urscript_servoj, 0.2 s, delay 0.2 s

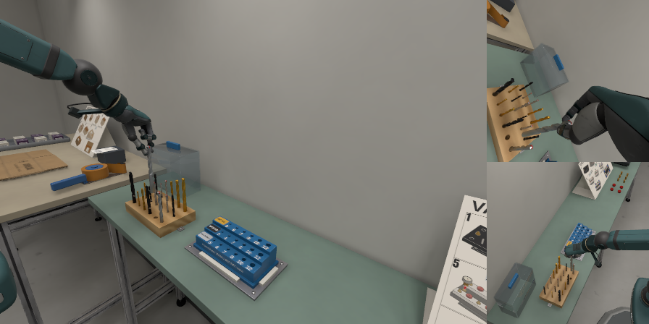R joints 11 -13 128 20 -22, 485 -81 264, 10 -25 -96, 99 12 8, 0, tips 15 37 124, 16 59 125, 6 44 63. Torso joints 618. Base. Camera 15 -613 460, 85 40 -33, 43 -90 2
servoj([0.1906, -0.2182, 2.2415, 0.3541, -0.3915])
rq_move(255)
set_thumb([0.015, 0.037, 0.124])
set_index([0.016, 0.059, 0.125])
set_middle([0.006, 0.044, 0.063])
set_torso([0.618])
set_base([0.000, 0.000, 0.0000])

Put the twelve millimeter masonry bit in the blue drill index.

servoj([0.3720, -0.2124, 2.1411, 0.4539, -0.3885])
set_thumb([0.016, 0.044, 0.122])
set_index([0.017, 0.052, 0.123])
set_base([0.000, 0.000, -0.0001])
